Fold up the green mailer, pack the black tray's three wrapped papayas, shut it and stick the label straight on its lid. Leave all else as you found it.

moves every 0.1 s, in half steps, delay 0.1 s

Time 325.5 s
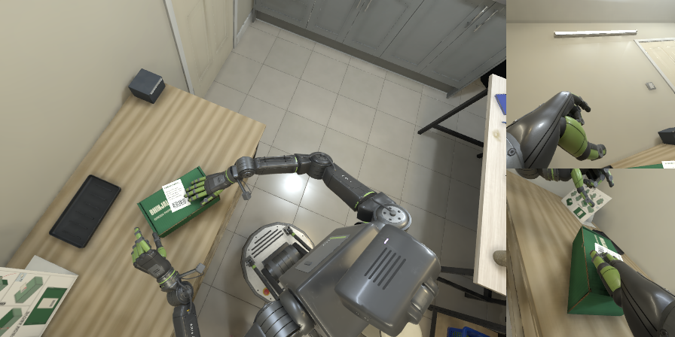C571 R483746303482597484405478476031t555604575i526643597m505655599r483648594l460623585e588713327 L435707262454530584536592487046t515496624i515411625m506457575r490460566l479460560e489708147

R502476500r499497503
R490466491m500497504
R465474473r500498503
R464492469m500499501r500500501
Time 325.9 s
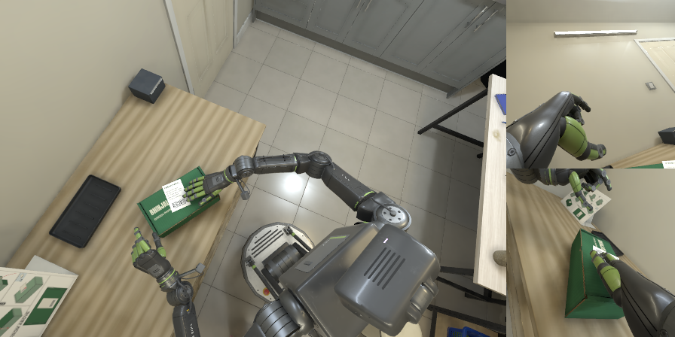C571 R479742301483597484405480476030t555604575i526643597m505653602r482645597l460623585e584711326 L435707262454530584536592487046t515496624i515411625m506457575r490460566l479460560e489708147

R482504481
R499516498
R504530501r500501498
R504528501
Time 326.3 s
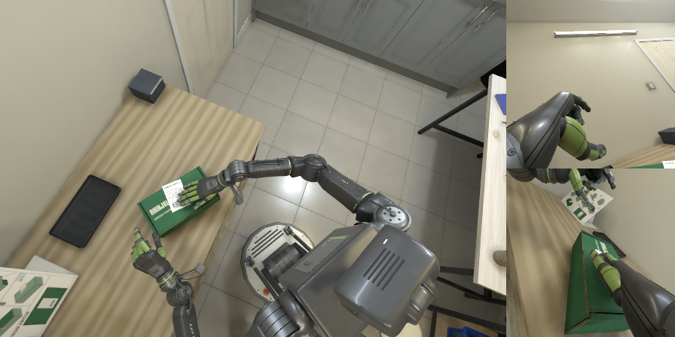C571 R476745298483597484405479476030t555604575i526643597m505654601r482647596l460623585e582712323 L435707262454530584536592487046t515496624i515411625m506457575r490460566l479460560e489708147

hold
R502500500m499497503r500497504
R502476500501500496500m499496504r500497504 L500498500
R514468485m499497504r500496505
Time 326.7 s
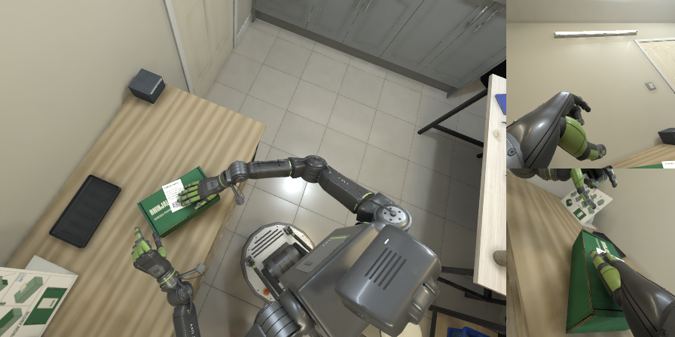C571 R476745298482597484405479476030t555604575i526643597m505654601r482646596l460623585e582712323 L435707262454530584536592487046t515496624i515411625m506457575r490460566l479460560e489708147

R535474457
R540490452m500501500r500499500
R525504473r500501499
R508518492
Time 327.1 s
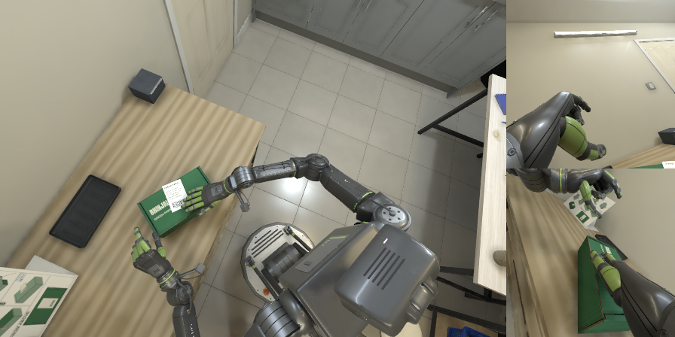C571 R482742291483597484405479476030t555604575i526643597m504654602r482644598l460623585e585713325 L435706262454530584536592487046t515496624i515411625m506457575r490460566l479460560e489708147

R500530500e501508496
R500528500e500506498
Rm500496503
R504498499m499496504
